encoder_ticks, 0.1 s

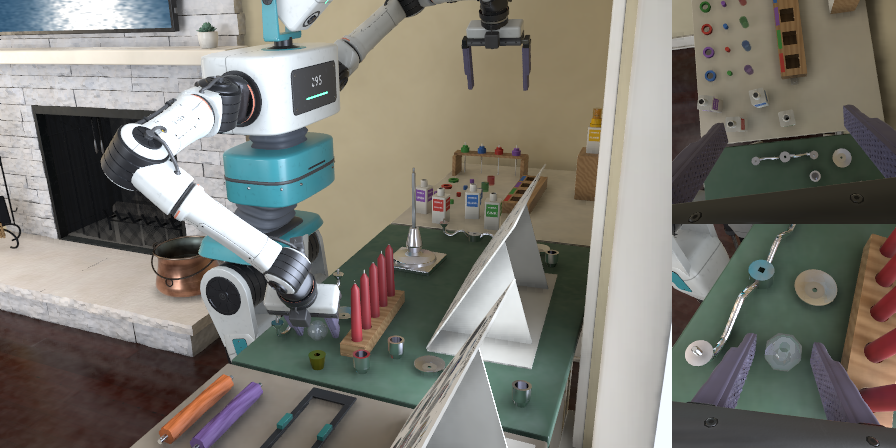R joints 73 80 -114 100 -52 55 -111, 287 -304 801, -17 62 -77, 97 26 0, 60. L joints 143 45 -131 90 -75 104 122, 457 401 1182, -1 39 -92, 100 3 0, 128. Torso joints 398. Base. Camera 857 -1291 1426, -44 83 -34, 89 45 -5
2878,2960,749,3190,1454,2672,780,60,3676,2554,558,3075,1198,3235,3434,128,398,0,0,2048

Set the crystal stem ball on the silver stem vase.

2879,2960,749,3191,1452,2672,783,31,3676,2554,558,3075,1198,3235,3434,128,398,0,0,2048
